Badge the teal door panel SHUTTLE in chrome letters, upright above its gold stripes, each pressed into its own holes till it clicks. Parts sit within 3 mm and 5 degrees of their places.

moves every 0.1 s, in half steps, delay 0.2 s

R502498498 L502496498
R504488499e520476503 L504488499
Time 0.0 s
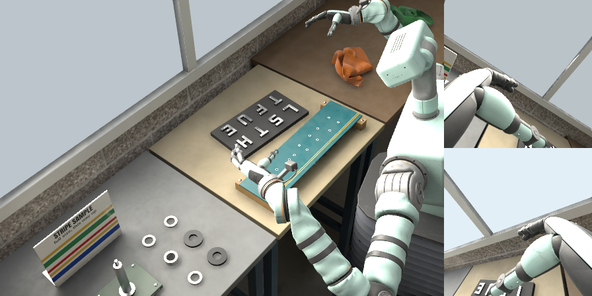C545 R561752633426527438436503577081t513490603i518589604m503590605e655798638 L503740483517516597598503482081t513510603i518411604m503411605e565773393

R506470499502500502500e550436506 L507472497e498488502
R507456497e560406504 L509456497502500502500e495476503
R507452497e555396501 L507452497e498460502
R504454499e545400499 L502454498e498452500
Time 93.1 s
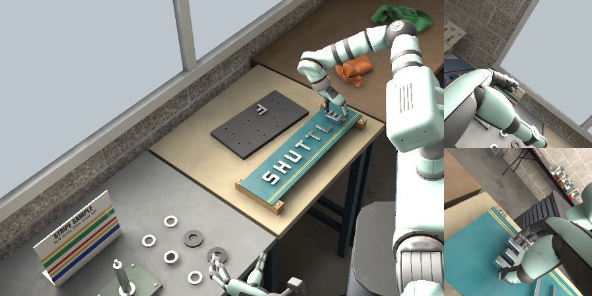C545 R572805583501600500576499434043t513511604i518566605m503566605e616730586 L491728396495516599600503504081t513510603i518411604m503411605e571762322

hold
hold
hold
R502498500t500509499i500495499m500496499
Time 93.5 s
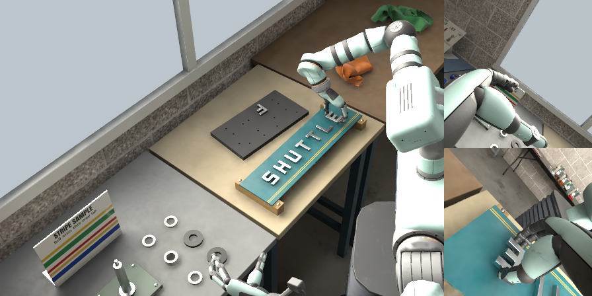C545 R572806583501600500575499434043t513511604i518566605m503566605e615730586 L491728396495516599600503504081t513510603i518411604m503411605e571762322

R502500500t501500500i500499500m500499500
Rt500499500i500501500m500501500
Rt500499500i500502500m500502500
R502496500t500498500i500502500m500502500
R502494498t500498500i500503500m500503500
R502492498t500496500i500505500m500505500
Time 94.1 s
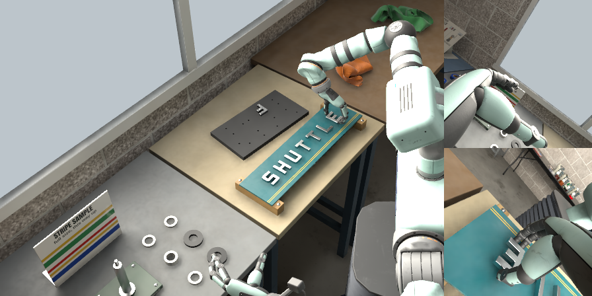C545 R572807583501600500575499434047t513509604i518568605m503568605e615730586 L491728396495516599600503504081t513510603i518411604m503411605e571762322

R502488498
R502486498t500498500
R507486495
R514488486
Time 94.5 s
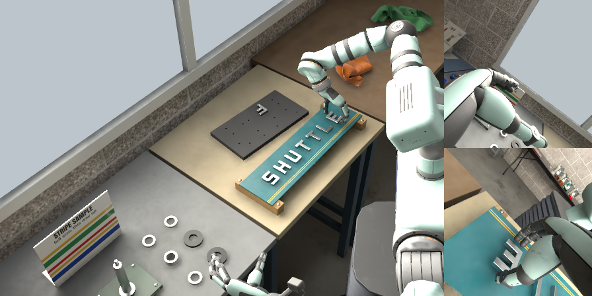C545 R572805583501600500575500434055t513505604i518573605m503573605e616730586 L491728396495516599600503504081t513510603i518411604m503411605e571762322

R522492477
R527494474500502502500
R524498478
R514504486
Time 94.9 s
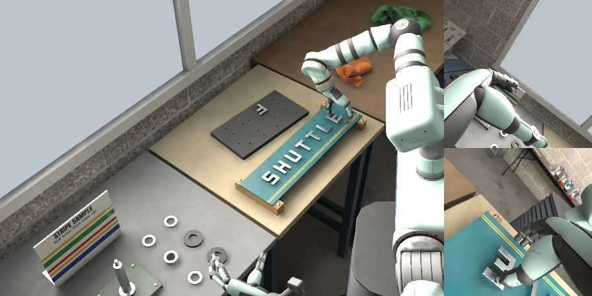C545 R576803578500600500575500434056t513505604i518573605m503573605e621727584 L491728396495516599600503504081t513510603i518411604m503411605e571762322

R507510493
R502514498
R502518500
R502524502
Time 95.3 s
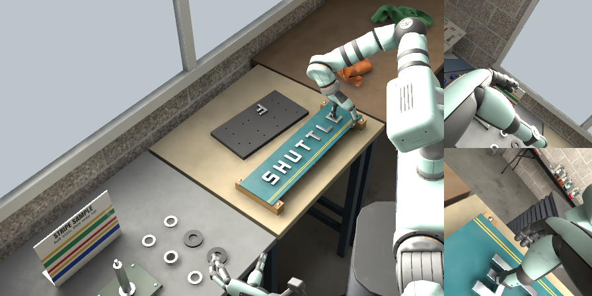C545 R578805576500600500575501434057t513504604i518573605m503573605e622727584 L491728396495516599600503504081t513510603i518411604m503411605e571762322

R501528504
R501528506t499503501
Rt498503501
Rt498504501
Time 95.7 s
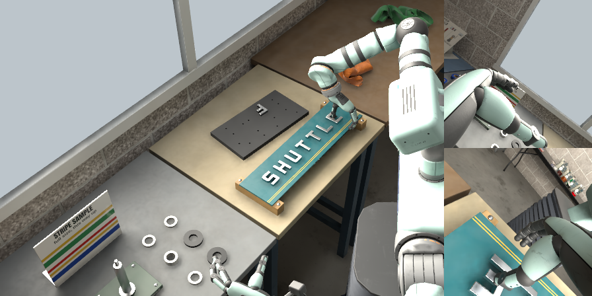C545 R578805576497600503575504434058t514503604i518573605m503573605e622727584 L492728394495515599600503504081t513510603i518411604m503411605e571762322

Rt498505501
hold
R499516506t498506501
R499504506t498503501i500503500m501503500
R499482506t499499501i500506500m501506500
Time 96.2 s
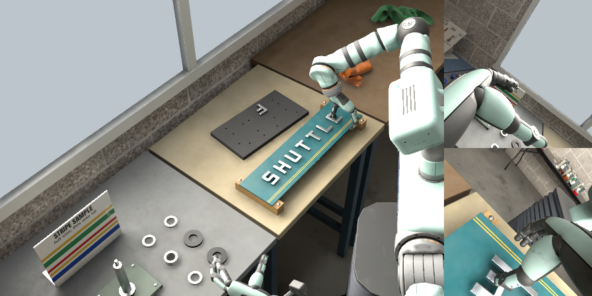C545 R578806576496600504574505433058t513503604i518573605m503573605e623727584 L492728395495516599600503504081t513510603i518411604m503411605e571761322

R502458502497500495500m500505500
R514434500506500501500t501496500
R528422501515500505500t501497499
R542420503529500509500
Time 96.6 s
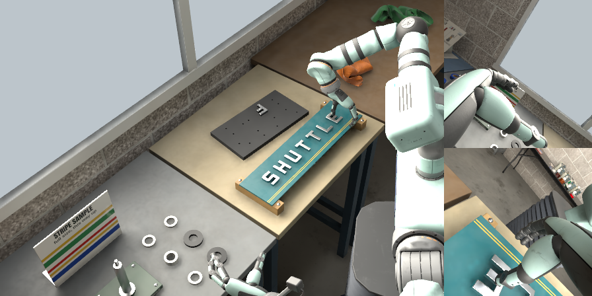C545 R578800577499600502575503434064t512502605i518579605m504579605e626724582 L491728396495516599600503504081t513510603i518411604m503411605e571762322

R549424508538500513500e584472459
R549432510538500515500
R543444509533500512500t500499500
R530458505521500506500
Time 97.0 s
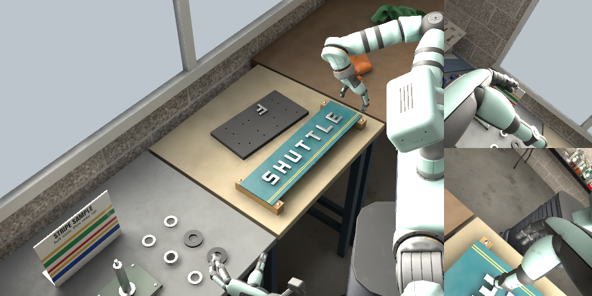C545 R587782579490596526574525437067t512500604i518579605m503579605e644717573 L491727396495516599600503504081t513510603i518411604m503411605e571762322

R514472502512502504500
R504486503
hold
hold
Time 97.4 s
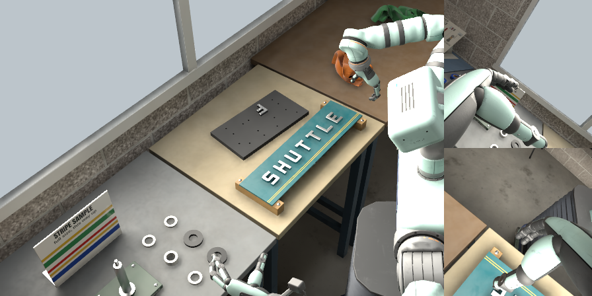C545 R592775580485591539572537441067t512499604i518579605m503579605e650715568 L491728396495516599600503504081t513510603i518411604m503411605e571762322

R504498499
hold
hold
hold
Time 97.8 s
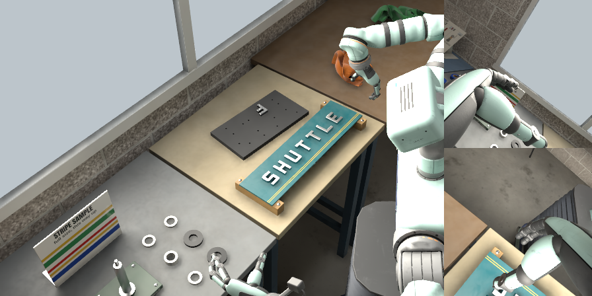C545 R592774581485591540571537441067t512499604i518579605m503579605e650715568 L491728396495516599600503504081t513510603i518411604m503411605e571761322

hold
hold
R502498500
hold
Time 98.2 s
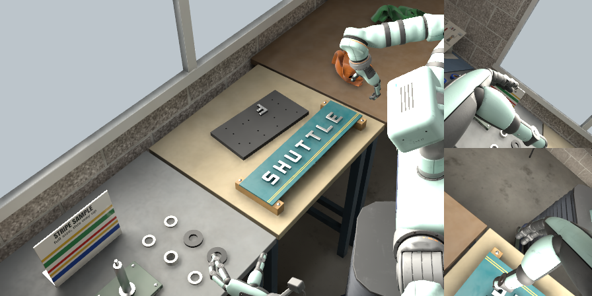C545 R592774581485591539571537441067t512499604i518579605m503579605e650715568 L491728396495516599600503504081t513510603i518411604m503411605e571762322

hold
hold
hold
hold
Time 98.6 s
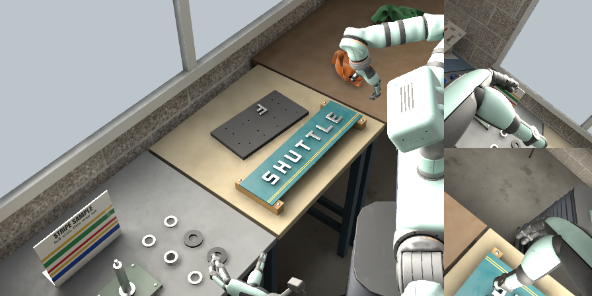C545 R592774581485591539571537441067t512499604i518579605m503579605e650715568 L491728396495516599600503504081t513510603i518411604m503411605e571762322

done
